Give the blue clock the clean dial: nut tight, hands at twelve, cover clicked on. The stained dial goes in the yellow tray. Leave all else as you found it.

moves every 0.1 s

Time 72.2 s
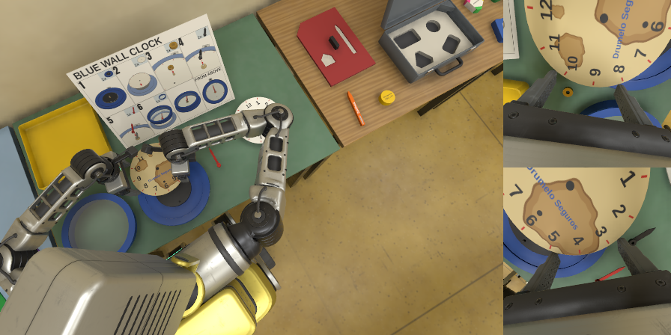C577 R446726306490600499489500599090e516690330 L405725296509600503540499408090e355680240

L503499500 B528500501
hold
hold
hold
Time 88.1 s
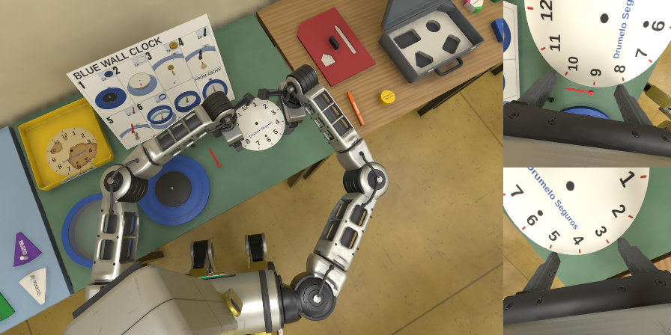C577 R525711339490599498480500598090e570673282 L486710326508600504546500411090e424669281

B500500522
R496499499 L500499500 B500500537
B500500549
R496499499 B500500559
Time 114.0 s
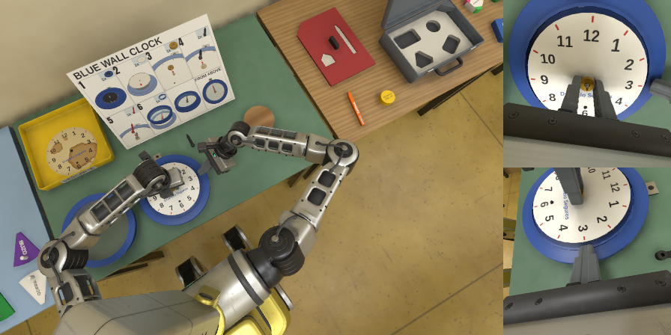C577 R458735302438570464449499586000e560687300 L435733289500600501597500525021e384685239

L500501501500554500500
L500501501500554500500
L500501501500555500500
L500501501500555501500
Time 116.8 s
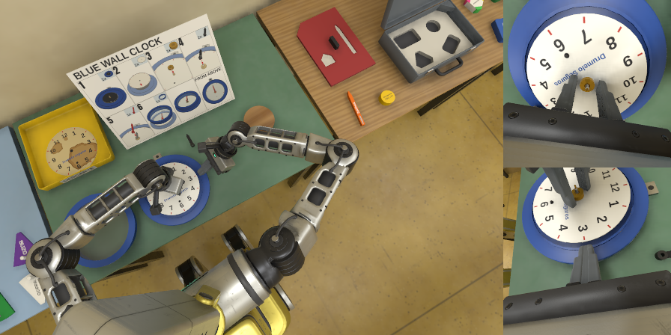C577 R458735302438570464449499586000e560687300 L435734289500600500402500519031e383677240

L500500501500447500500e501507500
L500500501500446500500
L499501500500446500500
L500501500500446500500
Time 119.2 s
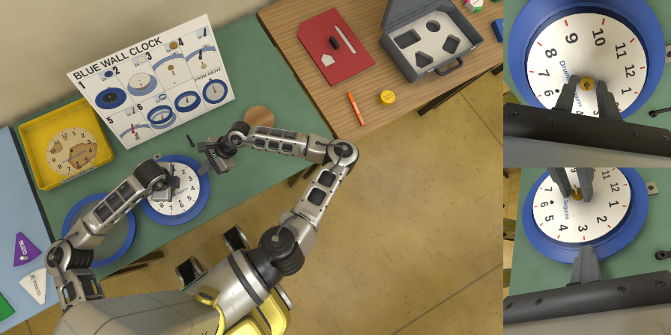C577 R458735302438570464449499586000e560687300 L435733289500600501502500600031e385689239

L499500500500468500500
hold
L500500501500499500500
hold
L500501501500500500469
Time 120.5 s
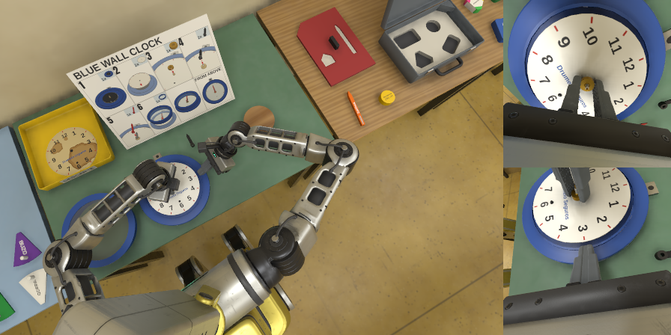C577 R458735302438570464449499586000e560687300 L435733289500600501528499596020e385688239

L500500500499554500500
L500501500500554500500
L500501501500555500500
L500501501500555500500
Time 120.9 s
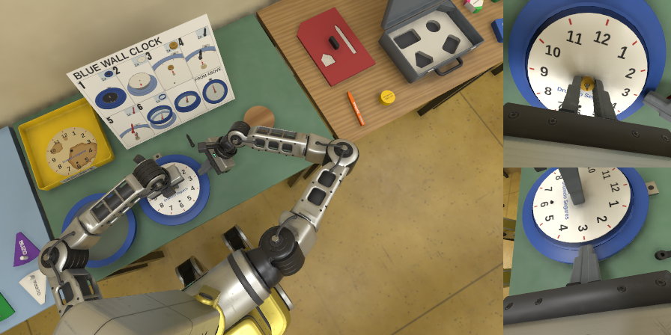C577 R458735302438570464449499586000e560687300 L435733289500600500590500544019e384685239

L500501501500554500500
L500501501500554500500
L500501501500554500500
L500501501500554500500
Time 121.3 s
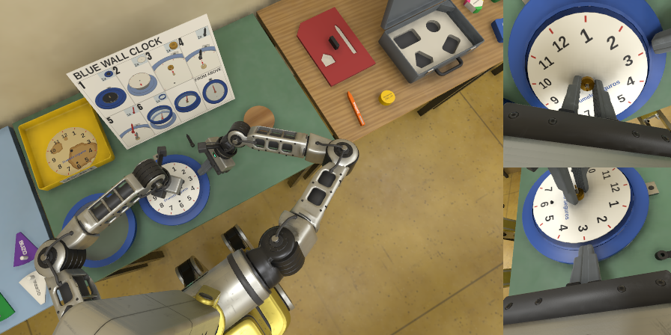C577 R458735302438570464449499586000e560687300 L435733289500600500593500463019e384682239

L500501501500555500500
L500501501500555500500
L500501501500554500500
L500501501500554500500
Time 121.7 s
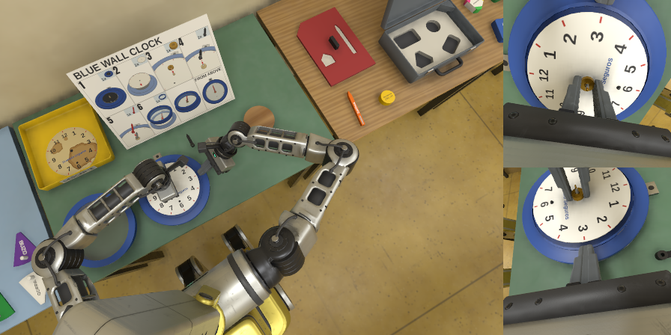C577 R458735302438570464449499586000e560687300 L435733289500600500545500411019e384680239

L500501500500555500500
L500501500500555500500
L500501500500554500500
L500501500500554500500
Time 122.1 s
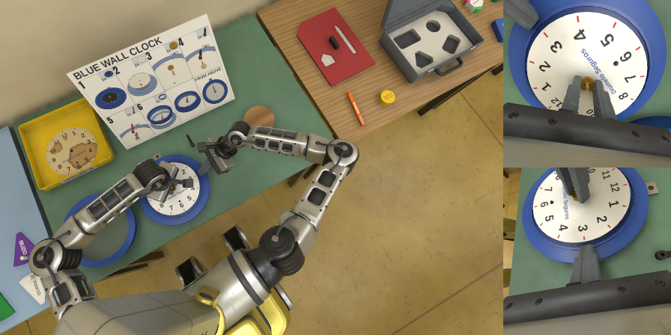C577 R458735302438570464449499586000e560687300 L435733289500600500455500411019e383679239

L500501500500554500500
L500501500500554500500
L500501500500555501500
L500501500500555501500
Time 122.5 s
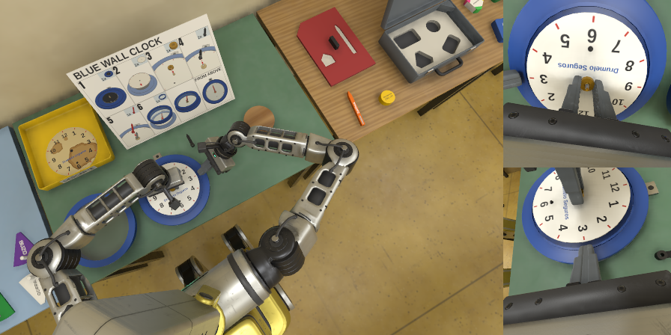C577 R458735302438570464449499586000e560687300 L435734289500600501407500463019e383678239

L500501500499554500500
L500501500499551500500
L500501500500532500500
L500501500500512500500
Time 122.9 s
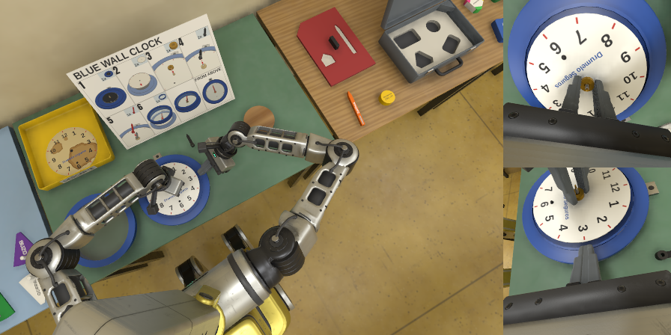C577 R458735302438570464449499586000e560687300 L435734289500600500407500537020e383677240

hold
hold
L500501500500501500512
hold
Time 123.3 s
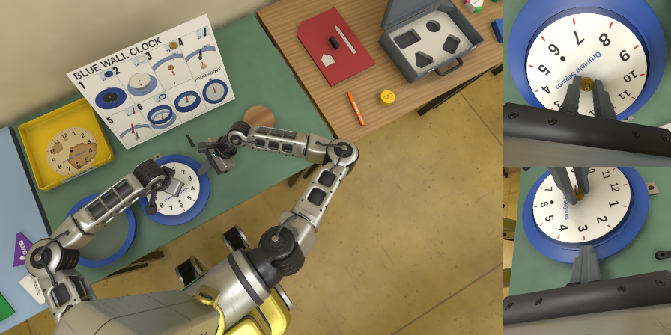C577 R458735302438570464449499586000e560687300 L435734289500600500409500541020e383677239

hold
hold
R501506499 L499499501
R502500499 L499492501
R501493500 L500484501
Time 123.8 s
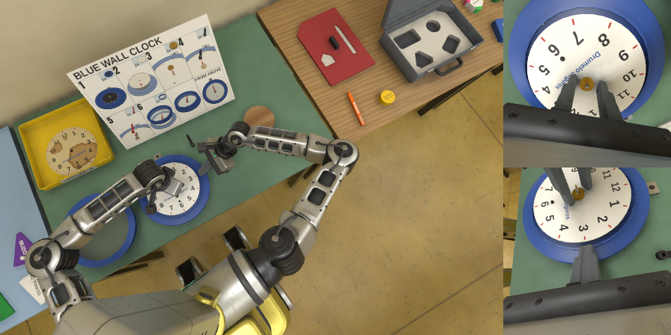C577 R458735302439570464449500586000e560687300 L435732289500600500409500542032e383676239

R500486500 L501480500
R500484499 L500481500
R500490500 L500489500
hold
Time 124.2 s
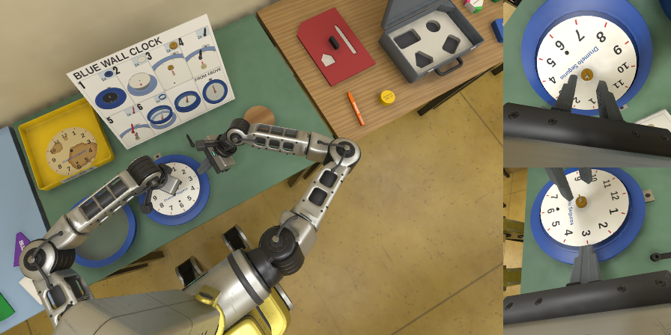C577 R458729302439571464449500586000e561686300 L435725289500600501409500542032e383672240

hold
R500500500
R500500501500500500534 L500500500500496500500
R497500507500502500500 L500500500500477500500
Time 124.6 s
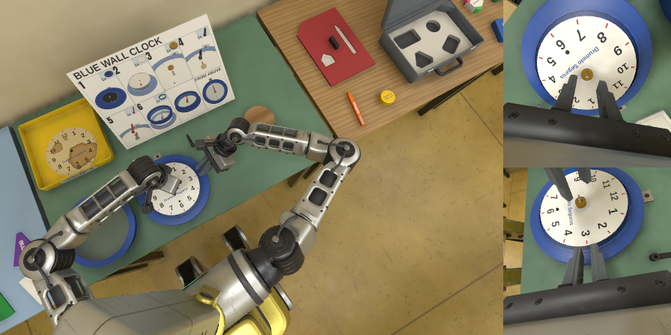C577 R458729302439571464450500586028e560686300 L435725289500600500406500535032e383672240

R493500515500505500500 L500500500500457500500
R486500528500509500500 L500501500500448500500
R481500541501513500500 L500501500500447500500e500503500
R479501546500515500500 L500500500500447500500
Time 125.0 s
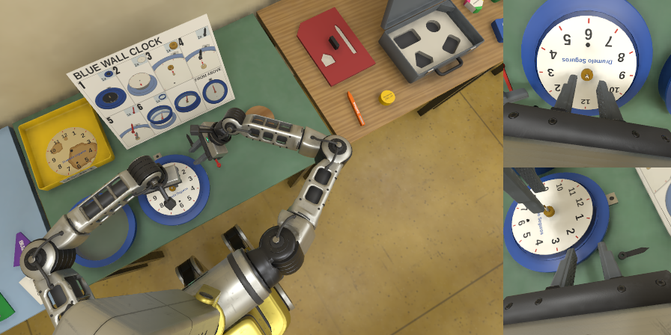C577 R452729317434571474464500593034e556688303 L435725289500600500409500459032e383673240

R481502544500515500500 L500500500500446500500
R487505530501511500500 L500500501500446500500
R494509514501506500500 L500500500500446500500
R498507504 L500500500500446500500
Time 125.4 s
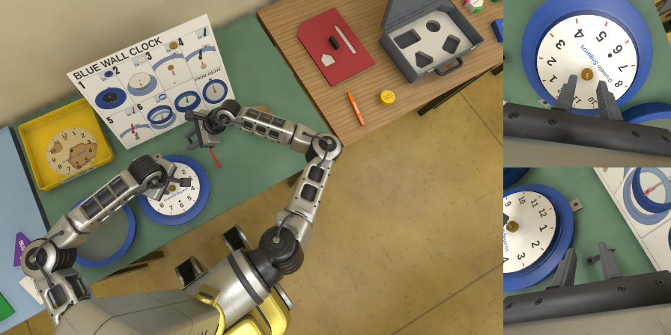C577 R447731327432571483476500597034e550690306 L435725289499600500459500409032e383673240

R500503501 L500500500501447500500
L500500500501447500500
L500500500500450500500
L500500500500469499500
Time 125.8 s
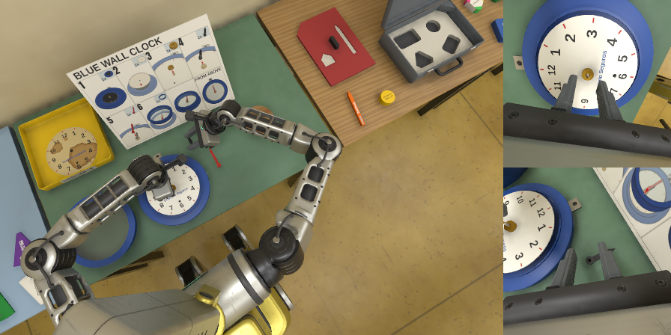C577 R447732328432571484477500597034e550691306 L435725289500600500541500409032e383673240

L500500500500489500500
L500500500
hold
hold
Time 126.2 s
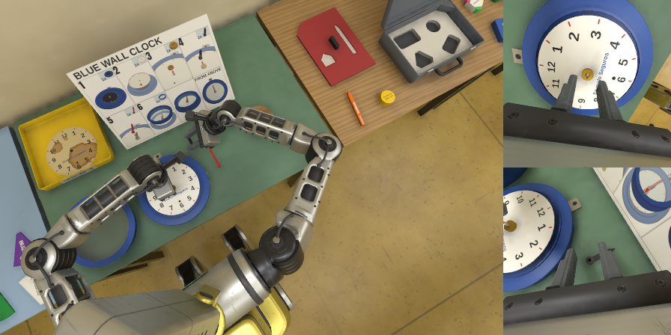C577 R447732328432571484477500597034e550691306 L435725289499600500545500411032e383673240

R501504500
R502508500500501501500
R502512500
R501513500
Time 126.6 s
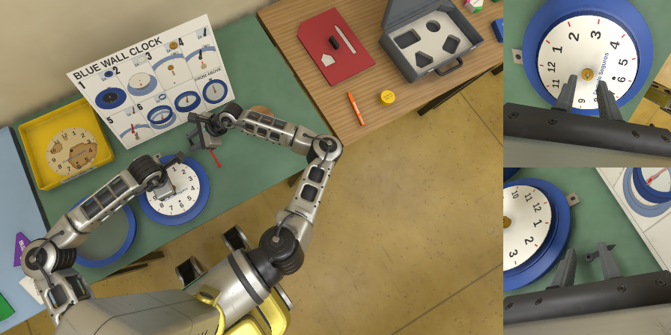C577 R448736328431570485478499597034e551692305 L435725289499600500545500411032e383673240

R500509499
hold
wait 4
R500499501
hold
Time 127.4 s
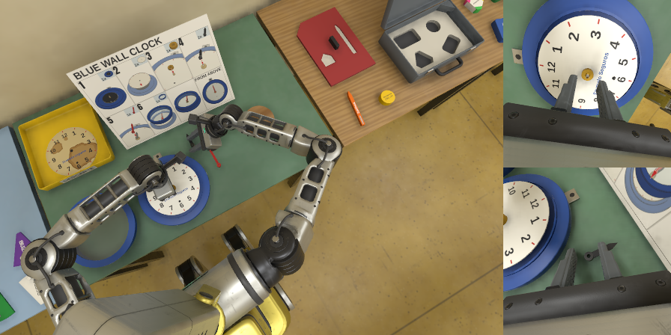C577 R448737328431571484478499597034e551692305 L435725289499600500545500411032e383673240

hold
hold
R500500500499500500466
hold
R500500500500500500500
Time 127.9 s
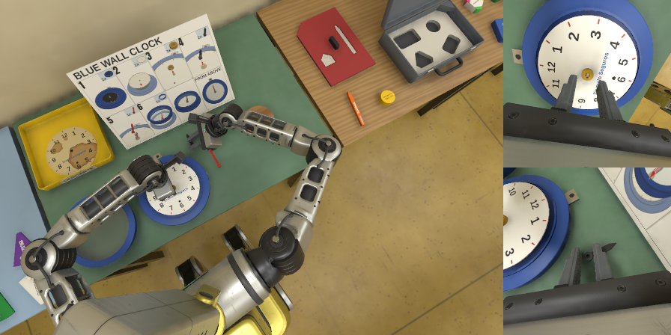C577 R448737328431570484478500597012e551692305 L435725289499600500545500411032e383673240

hold
hold
hold
L498499498501500499500
L494498494502499498500
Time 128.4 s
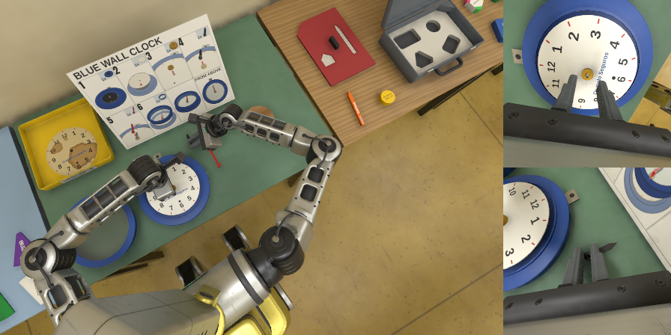C577 R448737328431570484478500597012e551692305 L435725289500600501545500411032e383673239

R500497500 L485498487503496497500e478506482
R500491500e501493501 L475499478505494494500
R499479499 L467499470507492492500
R499467496 L463499467508492492500
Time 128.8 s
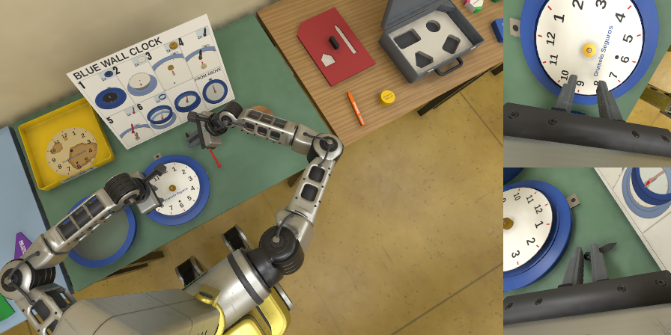C577 R448732328431570484478500597012e551690305 L425724280508599509553503415032e368676226

R496467486 L462500466508492492500
R490477471 L463500466508491491500
R486488459 L463500466508491491500
R484495454 L462499467508491491500
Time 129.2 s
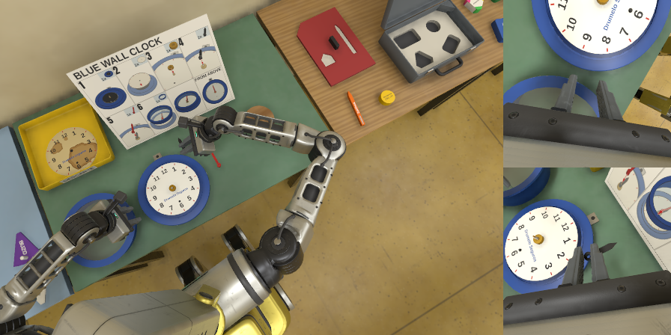C577 R444722316431571484478500597012e551687306 L408724265519595523564506424032e353680196

R484498453 L461499467508492492500
R484500453 L461500466508492492500
R485501456499499500500 L462499466508491491500
R487504461 L461499467508491491500
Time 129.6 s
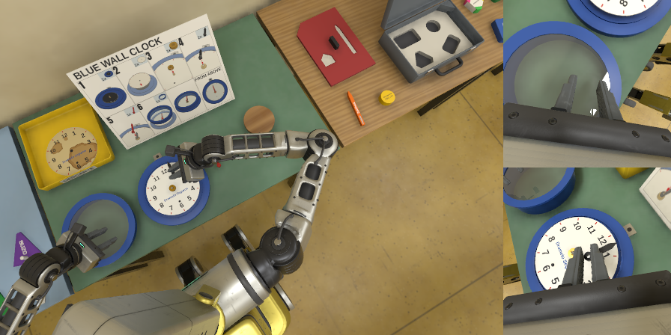C577 R436722296431570484477500597012e546689308 L391723251527588538574506433032e353679161

R491506473 L461499467508491492500
R496507488 L461498466509491492500
R500506497 L462499467509491492500
L463500469508492492500
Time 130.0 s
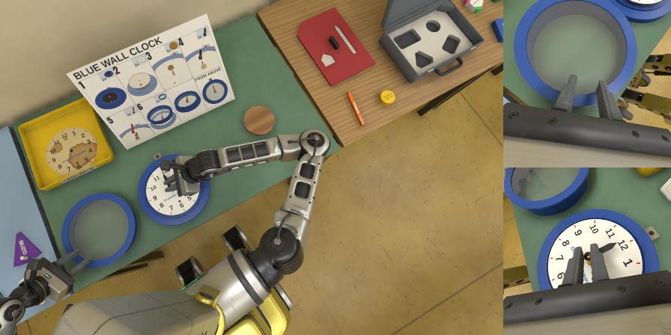C577 R434724289431570483477500597012e543691309 L373723236532578554584503445032e364671136

L472501477507493493500
R500500501 L486504489505495494500
L496505497503497497500
L499503500501499499500
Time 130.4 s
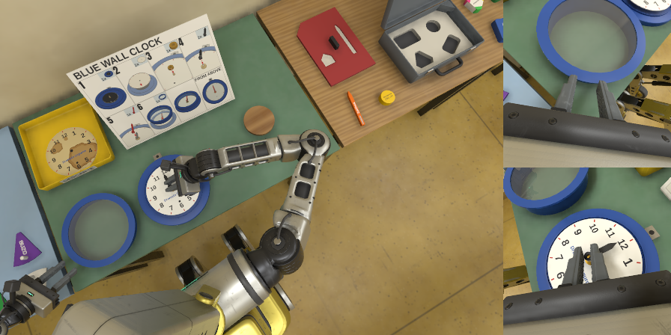C577 R434724289431570483477501597012e543691309 L365724230534571562588500452032e369667130

hold
hold
R500504500501501500500
R500507500
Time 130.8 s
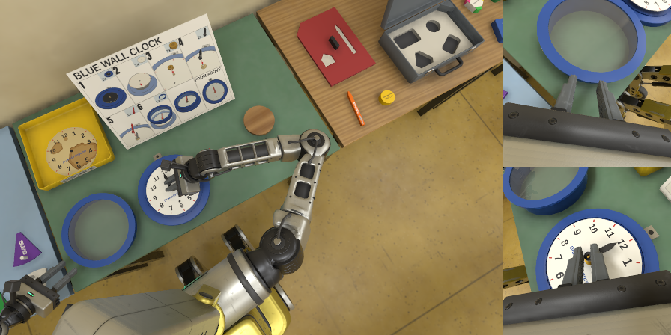C577 R434725289431571484478500597012e543691309 L365724230534570562588500452032e369667130

R500507499500501500500
R499506500e499500500
R499506500e499500500
R500505500e501500500
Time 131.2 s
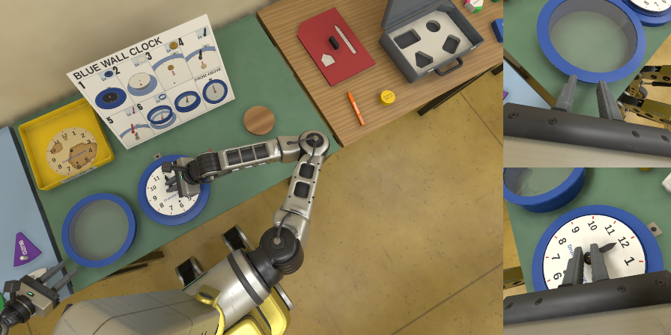C577 R433728289431571485478500598012e543692308 L365724230534571562588500452032e369667130

hold
R500501500
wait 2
R500502500
R500505500
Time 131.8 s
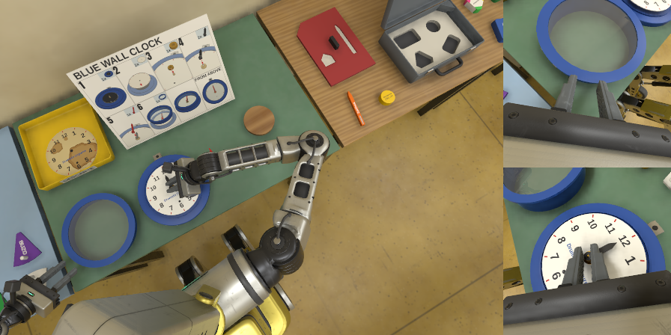C577 R434729289431571485478500598012e543692308 L365724230534571562588500452032e369667130

R500507500
R500509500
hold
hold
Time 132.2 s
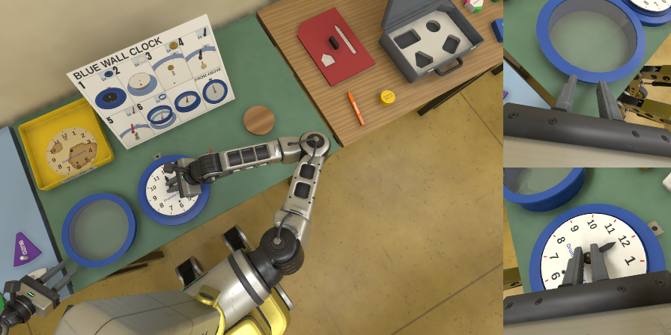C577 R434729289430570485478499598012e544692308 L365724230534571562588500452032e369667130

R500506500
R500503500
R500501500
R500498500
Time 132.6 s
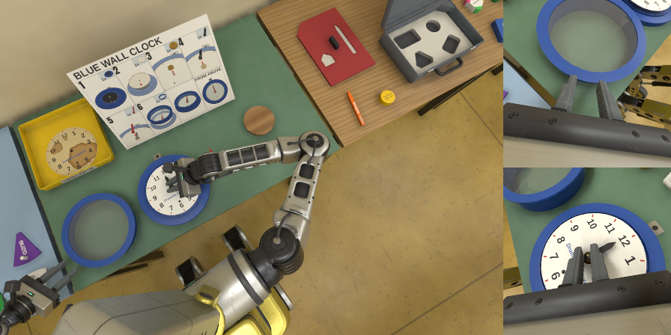C577 R434729289431570485478500598012e543692308 L365724230534571562588500452032e369668130

hold
hold
hold
R500498500500500501522
hold
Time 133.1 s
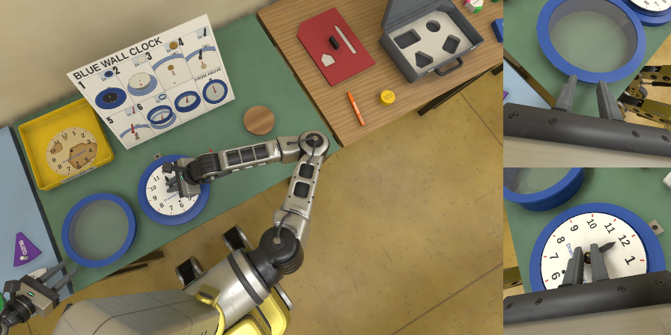C577 R434729289431571485478500598014e543692308 L365724230534571562588500452032e369667130

hold
hold
R500498500
R500493500
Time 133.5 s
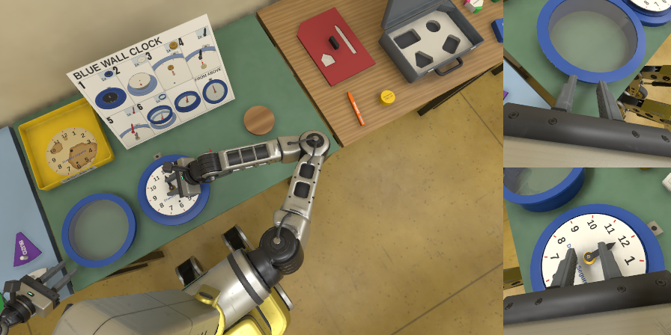C577 R434728289430570485478500598034e543692308 L365724230534571562588500452032e369667130

R506488503
R517486510
R528489516500499499500
R536495521
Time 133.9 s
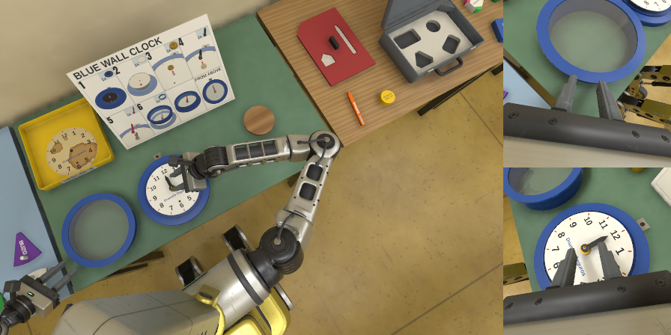C577 R441723293431571485478500598034e551687306 L365724230534571562588500452032e369667130

R540499523
R541501524
R541501525
R541501524
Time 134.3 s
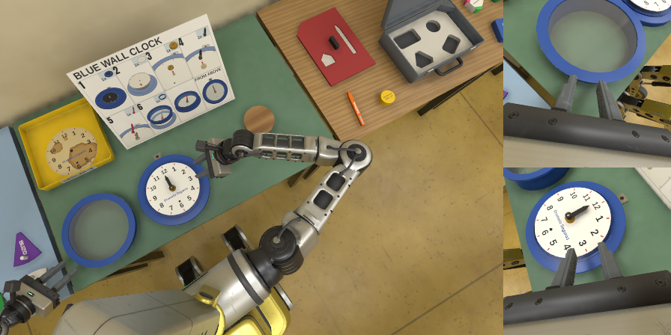C577 R459723303431571484478500598034e567680296 L365724230534570562588500452032e369667130

R534508520500499500500
R522519513
R512523507
R505519503
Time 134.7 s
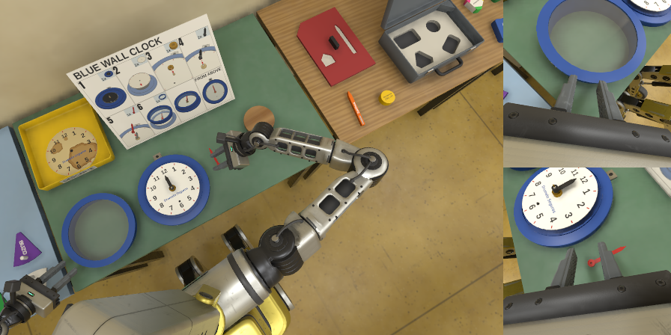C577 R470729309431570484477500597034e573676290 L365724230534571562588500452032e369667130

R501511500
hold
hold
hold
R500504500
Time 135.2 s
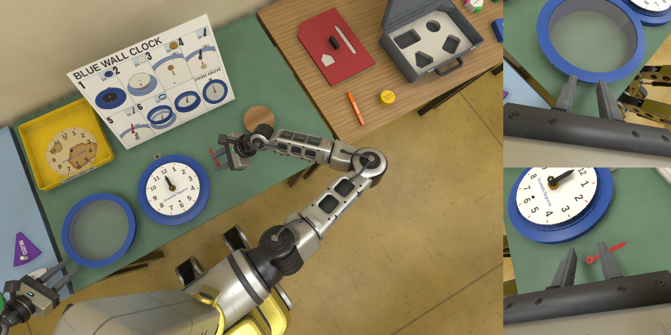C577 R470732309431571484477500597034e573677290 L365724230534571562588500452032e369667130

R501509500
R502512500
R501513500
R500509500
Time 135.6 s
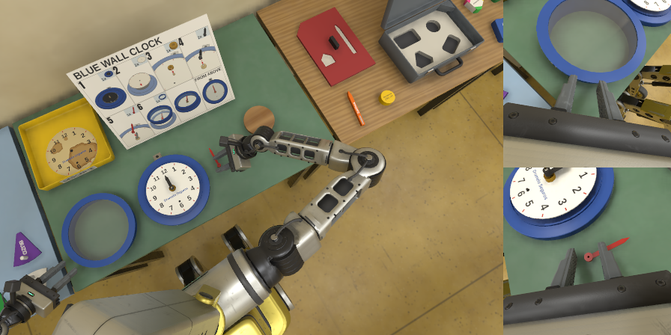C577 R471737309431571484477500597034e573678291 L365724230534571562588500452032e369667130

hold
hold
hold
R501500500500500500466
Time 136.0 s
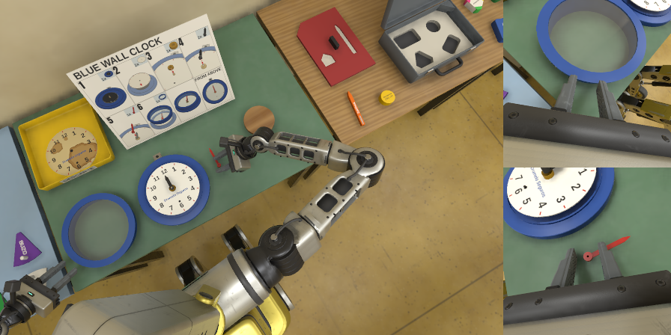C577 R471738309431571484477500597033e572678291 L365724230534571562588500452032e369667130

hold
hold
hold
R500496500
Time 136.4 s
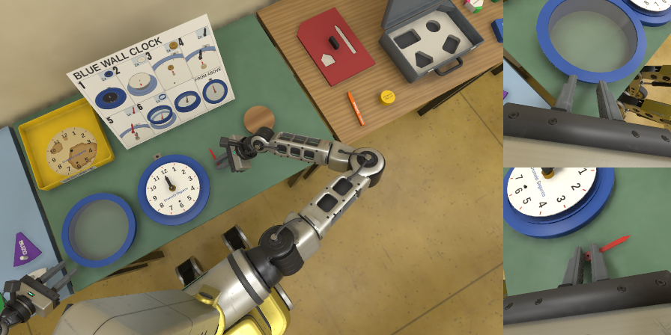C577 R471737309431571484477500597012e573678291 L365724230534571562588500452032e369667130

R500490500
R498479499
R496466498
R486466492
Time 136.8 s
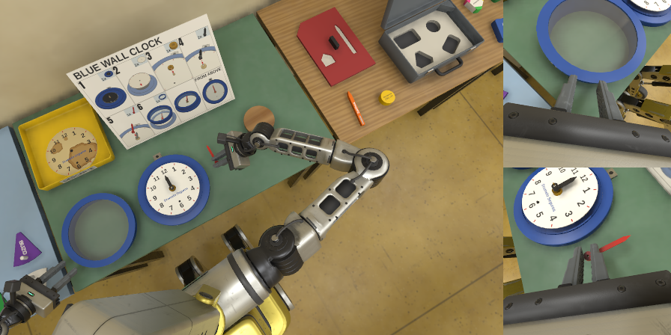C577 R470728309431571484477500597012e574676290 L365724230534571562588500452032e369667130

R471478483
R461489478e476514522
R457496476e467515526
R456499475e461517526
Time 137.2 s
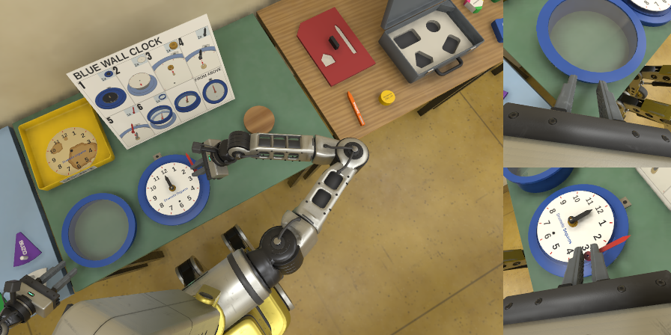C577 R452722299431571484477500597012e564681299 L365724230534571562588500452032e369667130

R457500475
R460501477
R464504479
R474506485
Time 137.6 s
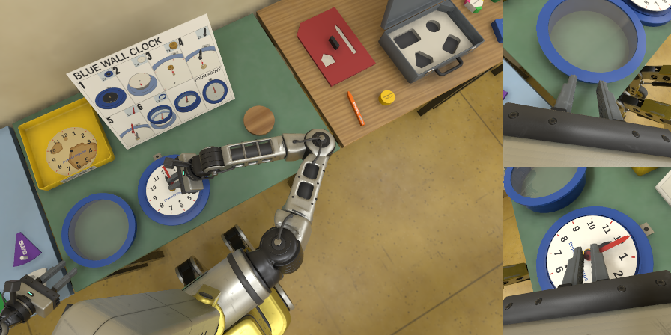C577 R436723290431571484477500597012e546689308 L365724230534571562588500452032e369667130

R489507494
R499506499
hold
hold
hold
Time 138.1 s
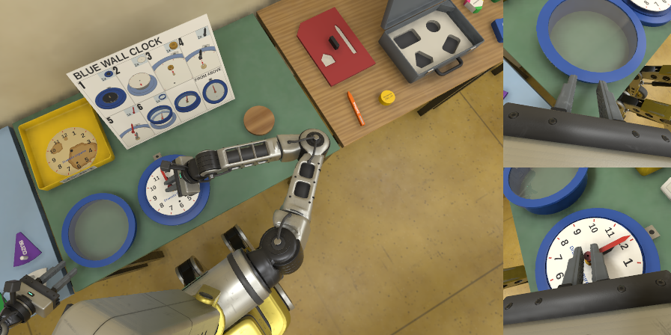C577 R434725289431571484477500597012e543691309 L365724230534571562588500452032e369667130

R500502500
R500503501
R500503501
hold
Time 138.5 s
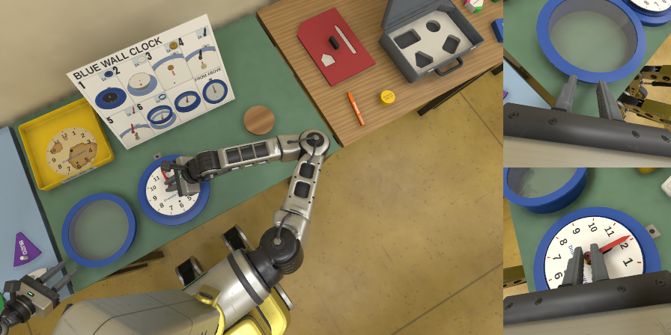C577 R434726289431571484477500597012e543691309 L365724230534571562588500452032e369667130

R500501500
R500501499
hold
hold
R501501500
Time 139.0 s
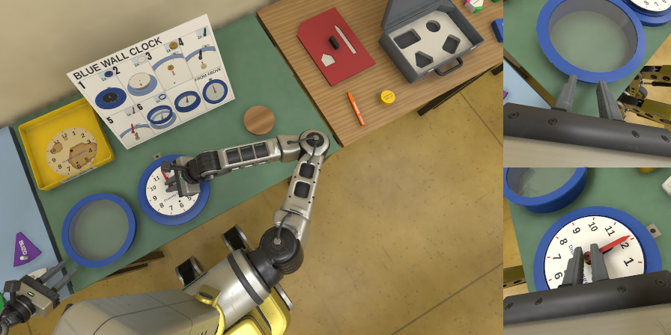C577 R434726289431571484477500597012e543691309 L365724230534571562588500452032e369667130

R501501501
R500501501
R500502500
hold
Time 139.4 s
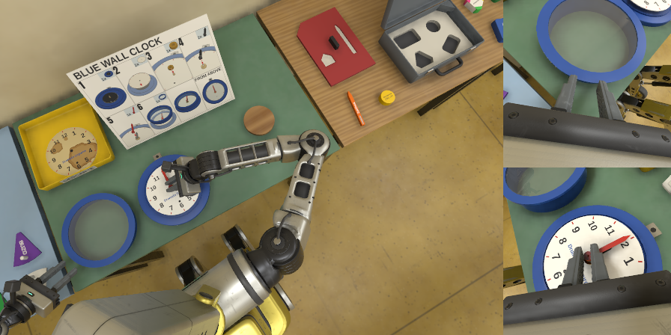C577 R434727289431571484477500597012e543692309 L365724230534571562588500452032e369667130

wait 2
R500502500
R500505500
R500507500
R500509501
